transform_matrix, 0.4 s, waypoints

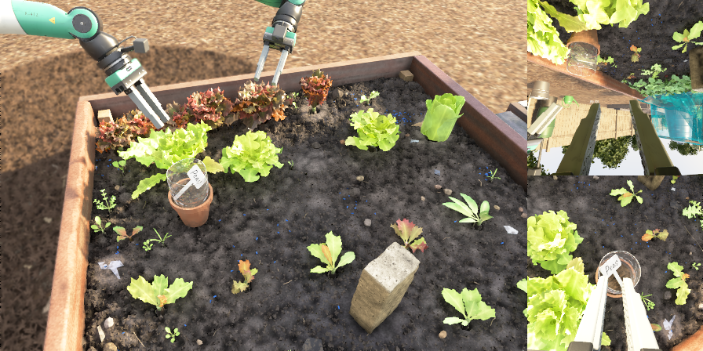R 176 -154 481, 57 5 -82, 21 -98 8, 18. L 313 106 495, 12 -86 -50, 97 21 -13, 36. Base. Camera 719 -665 1000, -34 63 -70, 88 47 0
right matrix: 0.799 0.206 0.565 0.176 0.213 -0.975 0.054 -0.154 0.562 0.077 -0.823 0.481; gripper: 0.018
left matrix: -0.215 0.969 0.122 0.313 0.468 0.212 -0.858 0.106 -0.857 -0.128 -0.499 0.495; gripper: 0.036
base: 0.000 0.000 0.000

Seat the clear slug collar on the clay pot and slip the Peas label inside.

done
